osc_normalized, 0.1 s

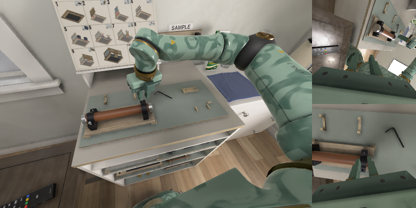R 496 -90 111, 17 8 -98, 20 -98 -5, 21. L 418 326 184, 0 -62 -79, 0 -79 62, 30. Base. Head -20 49. Camera 171 -27 444, 61 -22 -76, -34 -94 0

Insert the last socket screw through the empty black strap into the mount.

[0.018, -0.148, 0.001, 0.014, -0.027, 0.060, 0.63, 0.000, 0.000, 0.000, 0.000, 0.000, 0.000, 0.45, 0.000, 0.000, 0.000, 0.000, 0.000]
